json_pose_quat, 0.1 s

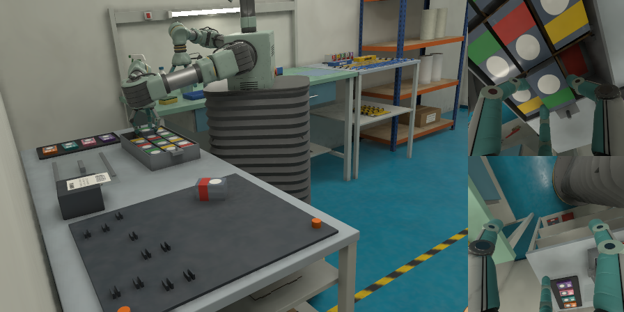R 385 -204 199, 0 1 -100, 10 100 1, 142, tips 0 -82 147, 71 41 147, -71 41 147. L 464 128 69, 1 1 -100, 75 66 2, 61, tips 0 45 147, 30 -20 145, -29 -20 146. Base. Camera -182 1588 478, 18 -92 -34, -98 -16 -8
{"right": {"position": [0.385, -0.204, 0.199], "rotation": [0.000, 0.048, 0.999, 0.003], "gripper": 0.142, "thumb": [0.000, -0.082, 0.147], "index": [0.071, 0.041, 0.147], "middle": [-0.071, 0.041, 0.147]}, "left": {"position": [0.464, 0.128, 0.069], "rotation": [0.002, 0.410, 0.912, 0.008], "gripper": 0.061, "thumb": [0.000, 0.045, 0.147], "index": [0.030, -0.020, 0.145], "middle": [-0.029, -0.020, 0.146]}, "base": [0.000, 0.000, 0.000]}

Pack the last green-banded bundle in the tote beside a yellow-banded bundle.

{"left": {"position": [0.463, 0.128, 0.069], "rotation": [0.002, 0.410, 0.912, 0.009], "gripper": 0.069, "thumb": [0.000, 0.048, 0.147], "index": [0.035, -0.022, 0.145], "middle": [-0.034, -0.022, 0.146]}}
